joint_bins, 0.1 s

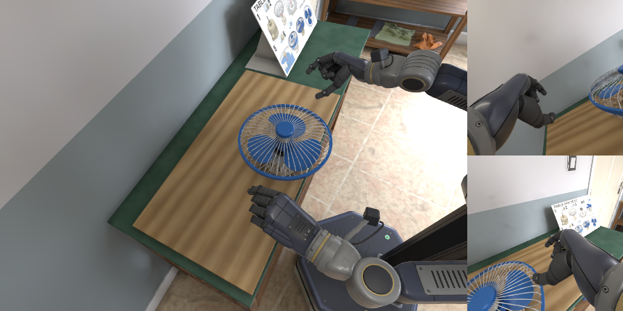R joints 19 -38 -28 137 -33 -38 69, 392 -164 240, 65 35 -67, 63 -75 21, 45, tips 15 5 124, 15 88 125, 6 43 74, -10 41 63, -21 39 58. L joints 18 -40 13 127 97 -40 -87, 373 218 235, 74 -19 -64, -64 8 -77, 29, tips 15 -16 124, 15 -77 125, 6 -44 74, -10 -40 66, -21 -39 59. Torso joints 671. Base. Camera 270 417 757, 34 -44 -83, -87 -48 -10

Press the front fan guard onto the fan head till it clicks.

125 123 146 128 137 140 126 122 128 128 128 128 128 128 128 128 128 128 128 129 128 128 128 128 128 128 128 128 128 128 78 128 128 128 128 128 128 128 128 128 128 128 128 128 128 128 128 128 128 128
